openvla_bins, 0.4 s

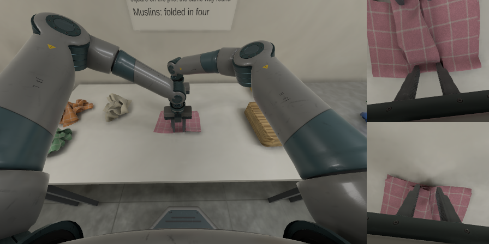R -32 -86 783, 0 67 74, 100 -2 2, 41. L -25 43 705, 0 61 79, 100 -3 2, 42. Base. Head 0 49. Camera 575, 0 -66 -75

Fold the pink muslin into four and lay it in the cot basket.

128 127 127 128 128 128 117 128 129 128 128 128 128 122 128 128 128 128 128
